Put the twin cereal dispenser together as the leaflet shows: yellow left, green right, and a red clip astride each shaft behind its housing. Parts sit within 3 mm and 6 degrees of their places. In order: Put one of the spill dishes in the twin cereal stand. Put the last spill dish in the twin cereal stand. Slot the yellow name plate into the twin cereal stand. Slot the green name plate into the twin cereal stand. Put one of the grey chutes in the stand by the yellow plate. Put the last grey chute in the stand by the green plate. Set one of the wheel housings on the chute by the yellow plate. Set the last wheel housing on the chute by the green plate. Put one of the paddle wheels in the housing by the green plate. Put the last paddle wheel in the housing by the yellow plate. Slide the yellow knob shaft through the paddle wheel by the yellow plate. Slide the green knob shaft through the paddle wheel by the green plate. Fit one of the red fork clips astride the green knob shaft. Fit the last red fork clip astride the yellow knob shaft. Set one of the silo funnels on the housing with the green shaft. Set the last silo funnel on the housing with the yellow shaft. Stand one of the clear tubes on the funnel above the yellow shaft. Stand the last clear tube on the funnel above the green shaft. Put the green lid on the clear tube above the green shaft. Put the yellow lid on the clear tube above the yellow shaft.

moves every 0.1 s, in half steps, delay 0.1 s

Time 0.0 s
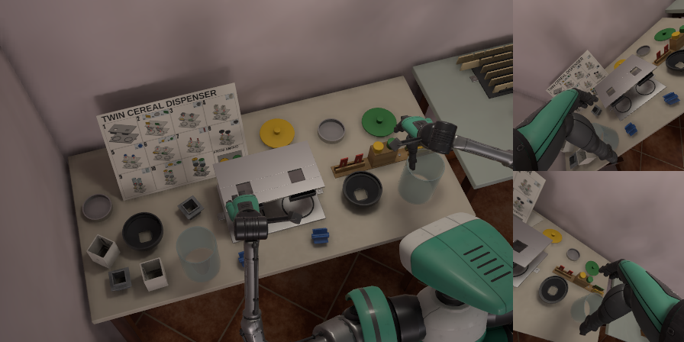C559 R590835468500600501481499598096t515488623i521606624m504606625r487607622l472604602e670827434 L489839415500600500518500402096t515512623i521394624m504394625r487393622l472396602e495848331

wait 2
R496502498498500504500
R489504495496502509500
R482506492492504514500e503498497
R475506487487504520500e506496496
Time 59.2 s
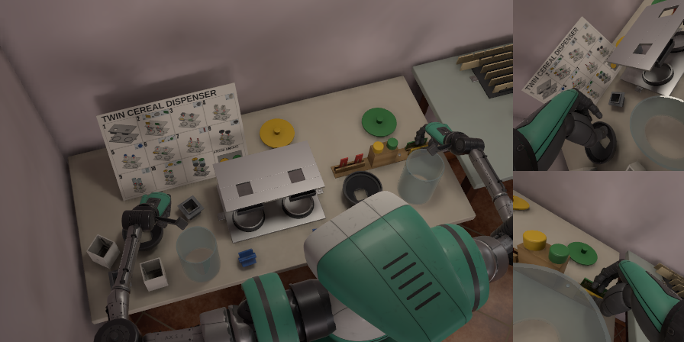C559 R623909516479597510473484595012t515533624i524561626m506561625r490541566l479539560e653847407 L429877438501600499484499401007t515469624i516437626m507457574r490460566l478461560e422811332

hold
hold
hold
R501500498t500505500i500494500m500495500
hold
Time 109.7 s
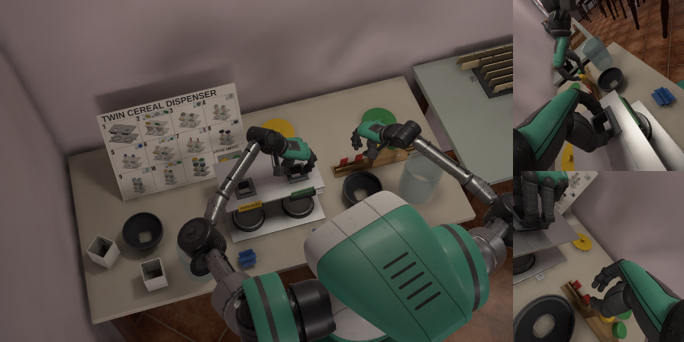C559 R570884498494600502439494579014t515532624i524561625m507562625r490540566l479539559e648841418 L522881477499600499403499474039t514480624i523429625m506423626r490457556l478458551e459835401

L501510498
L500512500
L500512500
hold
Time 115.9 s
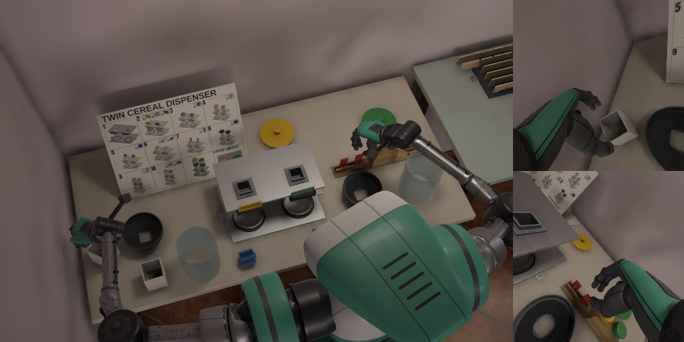C559 R570884498494600502439494579014t515532624i524561625m507562625r490540566l479539559e648841418 L377892429500600500590500457075t514498624i523409626m506409625r490460566l479461559e422818339

hold
hold
L503518503501502498500
L504536506
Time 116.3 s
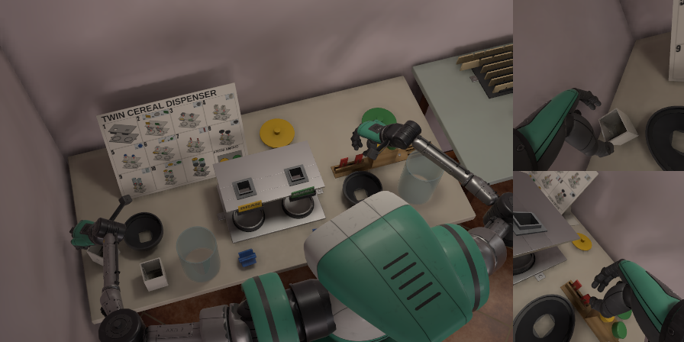C559 R570884498494600502439494579014t515532624i524561625m507562625r490540566l479539559e648841418 L377893428500600499591500458075t514498624i523409626m506409625r490460566l479461559e422819339

L505544504502502501500
L501540503502502501500
L500532500
L500522500
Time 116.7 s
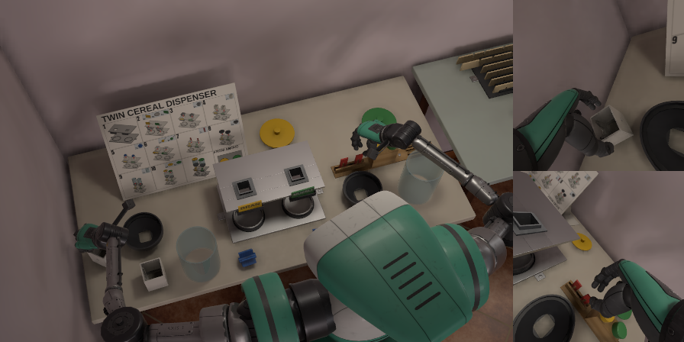C559 R570884498494600502439494579014t515532624i524561625m507562625r490540566l479539559e648841418 L378902429500600500590500457075t514498624i523409626m506409625r490460566l479461559e423822341

L500512500
hold
hold
Lt501497500i500501500m500503500
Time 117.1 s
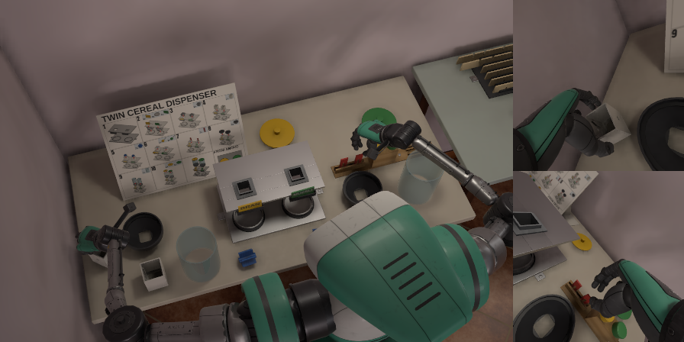C559 R570884498494600502439494579014t515532624i524561625m507562625r490540566l479539559e648841418 L378905429500600500590500457075t514498624i523409626m506409625r490460566l479461559e423824342

Lt501491500i500507500m500509500
Lt500488500i500510500m500512500
Lt500488500i500510500m500511500
Lt500501500i500509500m500501500
Lt500493500i500501500m500503500
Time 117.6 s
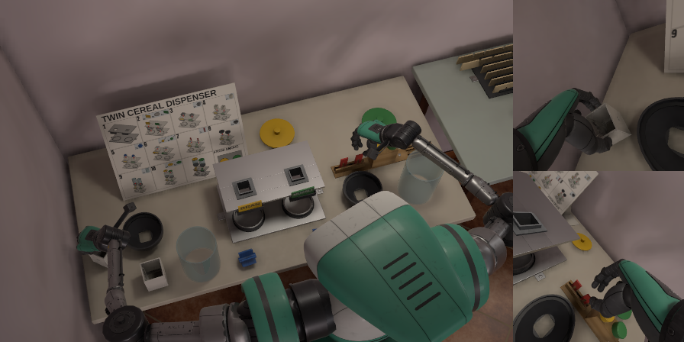C559 R570884498494600502439494579014t515532624i524561625m507562625r490540566l479539559e648841418 L378905429500600500590500457057t515490624i523417626m506418625r490460566l479461559e423824342

Lt501483498i500503499m500507498r500500497l500500498
Lt502474496i499506499m500510497
Lt502477496i499508499r500500497l501500497
Lt501476496i499512499m499515497r500500497
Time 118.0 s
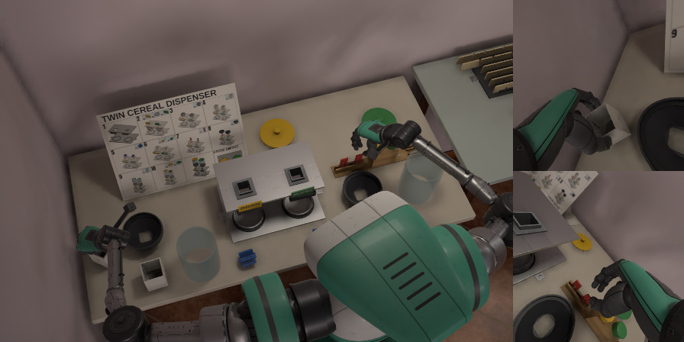C559 R570884498494600502439494579014t515532624i524561625m507562625r490540566l479539559e648841418 L378905429500600500590500457055t516488624i524417625m506418625r490460563l479461558e423824342

Ll501499498
Lr500500497l500500498
Ll500500498
L501496498r500499497l500500498
L501478498
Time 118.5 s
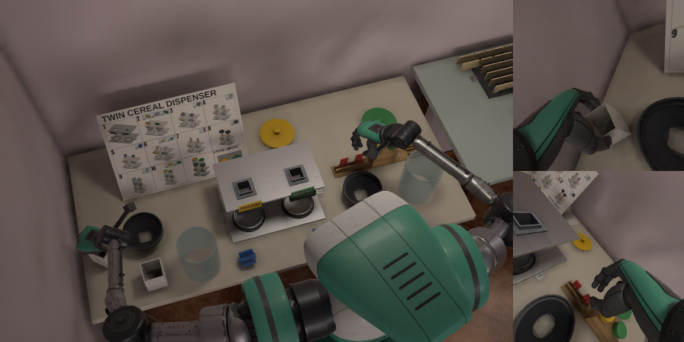C559 R570884498494600502439494579014t515532624i524561625m507562625r490540566l479539559e648841418 L378905429500600500590500457054t516487624i523418625m506418625r490460559l479461554e423824342

L503458499500502500500r500499498l500499498
L507438499499512502500
L514430497499524502500
L522430499499534502500t500476496m500514497r500499499l500499499
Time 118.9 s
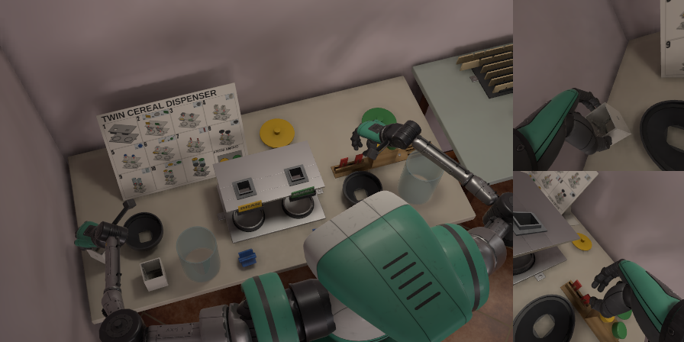C559 R570884498494600502439494579014t515532624i524561625m507562625r490540566l479539559e648841418 L379895429499600500587501451054t516487624i523418625m506418625r490459557l478460552e422820339

L530440500499538502500
L536448502499538502500
L540452504499538502500
L544454508499538502500
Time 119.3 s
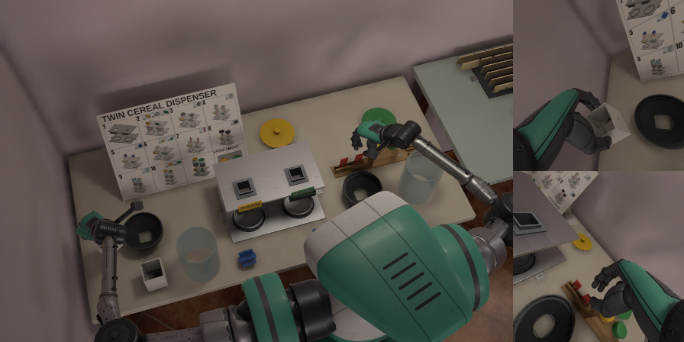C559 R570884498494600502439494579014t515532624i524561625m507562625r490540566l479539559e648841418 L386883429497600500571502429054t515487624i523418625m506418625r490458556l478459551e422812332

L550456511500538500500
L555458513498538499500
L559460514498538499500
L563464516500540500500
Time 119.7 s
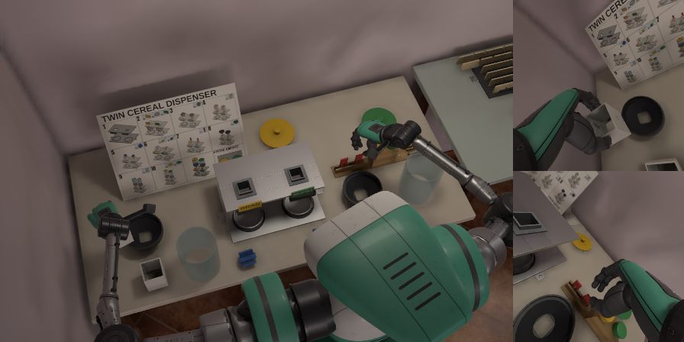C559 R570884498494600502439494579014t515532624i524561625m507562625r490540566l479539559e648841418 L397874432496600500548502412054t515487624i523418625m506418625r490458556l478459551e423808328

L565464517500540500500
L566464519498538499500
L567466520498538499500
L567468522500538500500
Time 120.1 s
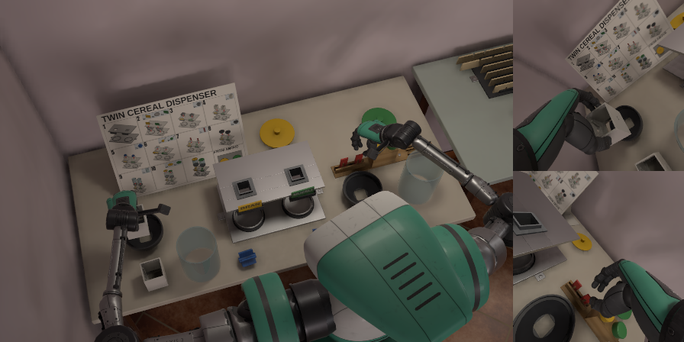C559 R570884498494600502439494579014t515532624i524561625m507562625r490540566l479539559e648841418 L411866435496600501521502402054t515487624i523418625m506418625r490458556l478459551e423807327

L569472521498538499500
L569472523498538499500
L567474522498538499500
L567476522501538498500
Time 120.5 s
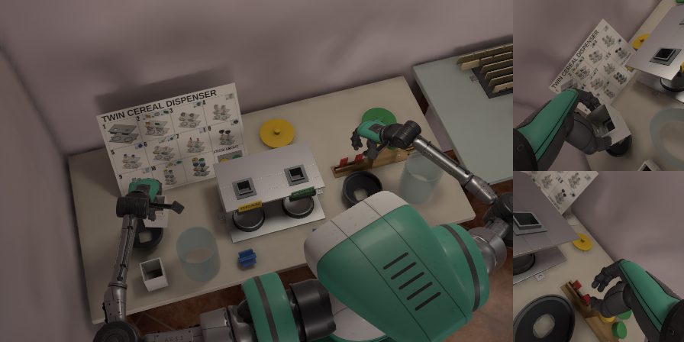C559 R570884498494600502439494579014t515532624i524561625m507562625r490540566l479539559e648841418 L425860440496600501492501400054t515487624i523418625m506418625r490458556l478459551e422809330

L566480524501540498500
L564480523498540499500
L562484522498538499500e498516545
L561486524498538499500
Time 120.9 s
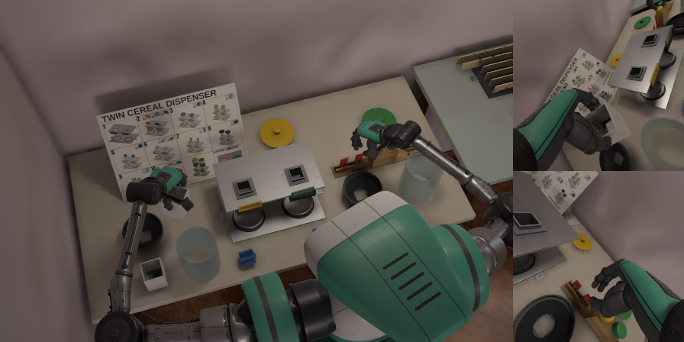C559 R570884498494600502439494579014t515532624i524561625m507562625r490540566l479539559e648841418 L439856445496600502463500407054t515487624i523418625m506418625r490458556l478459551e422814338

L561486524500538500500
R500498500 L563490525499538497500
L562492527499538497500
L562494529499538497500
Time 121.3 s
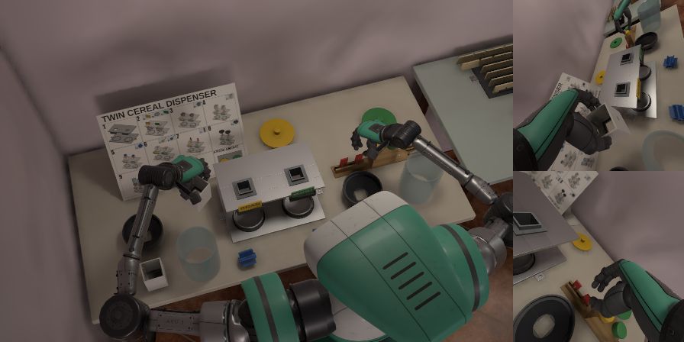C559 R570884498494600502439494579014t515532624i524561625m507562625r490540566l479539559e649841418 L453853450498600502438500421054t515487624i523418625m506418625r490458556l478459551e422817349

L562498529500538500500
L561502530500538500500
L563506531498538499500
L562510533499538497500
